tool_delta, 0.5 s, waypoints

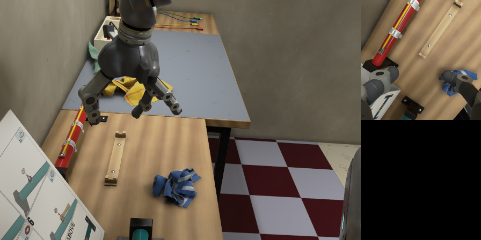R -96 391 720, -18 97 16, 84 7 54, 71, tips 0 -48 176, 30 119 162, 0 46 177, -30 124 157. Base. Camera 586, 4 48 87, 100 -9 0

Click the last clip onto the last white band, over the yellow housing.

R463541468500512472499t500501498i500502498m500499500r500500500 B500500500
